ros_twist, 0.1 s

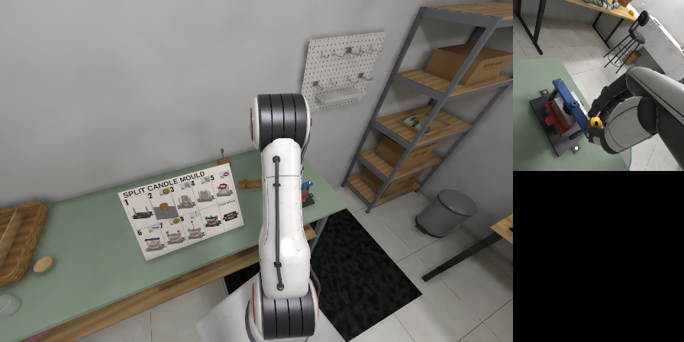R 408 -355 160, -1 0 -100, -96 -29 1, 17, tips 21 46 176, 34 82 178, 9 86 178, -14 61 79, -31 60 72. Base. Head -36 45. Camera -1 118 842, 57 -42 -70, -59 -81 0

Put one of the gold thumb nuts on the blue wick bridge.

twist: {linear: {x: 0.005, y: -0.001, z: -0.005}, angular: {x: 0.00, y: 0.00, z: 0.00}}
gripper: {position: 0.002}
thumb: {thumb_x: 0.000, thumb_y: 0.000, thumb_z: 0.000}
index: {index_x: 0.000, index_y: 0.000, index_z: 0.000}
middle: {middle_x: 0.000, middle_y: 0.000, middle_z: 0.000}
ring: {ring_x: 0.000, ring_y: 0.000, ring_z: 0.000}
little: {little_x: 0.000, little_y: 0.000, little_z: 0.000}
cmd_vel: {linear: {x: 0.000, y: 0.000}, angular: {z: 0.00}}
head: {pan: 0.00, tilt: 0.00}
